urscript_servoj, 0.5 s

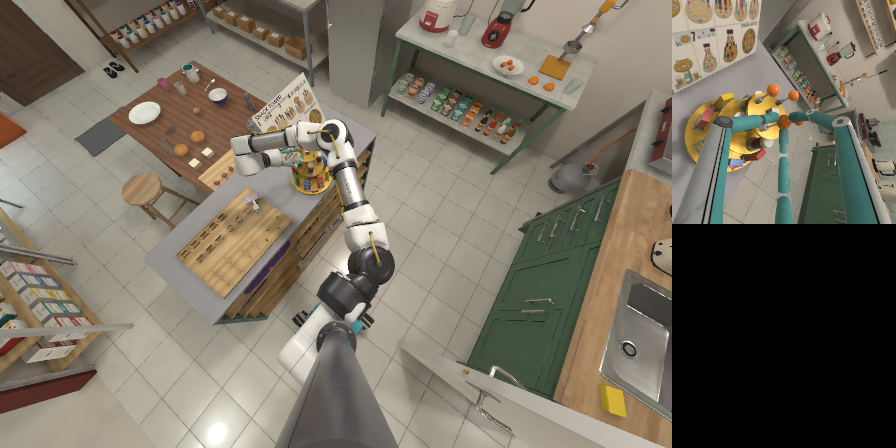R joints 106 39 -120 79 -122 109 10, 597 -477 283, 0 -86 -51, -91 -21 36, 17, tips 0 -14 199, 13 8 199, -14 8 199. Torso joints 480. Base. Head -50 68. Camera 15 -52 1120, 24 -28 -93, -76 -65 0
servoj([1.8423, 0.6728, -2.1011, 1.3806, -2.1313, 1.8958, 0.1689])
rq_move(230)
set_thumb([0.000, -0.014, 0.199])
set_index([0.013, 0.008, 0.199])
set_middle([-0.014, 0.008, 0.199])
set_torso([0.480])
set_base([0.000, 0.000, 0.0000])
set_head([-0.8649, 1.1858])

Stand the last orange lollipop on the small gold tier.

servoj([1.8163, 0.6538, -2.1148, 1.3779, -2.1513, 1.9008, 0.2009])
rq_move(251)
set_thumb([0.000, -0.006, 0.197])
set_index([0.004, 0.001, 0.195])
set_middle([-0.003, 0.000, 0.195])
set_base([0.000, 0.000, -0.0002])
set_head([-0.8639, 1.1859])
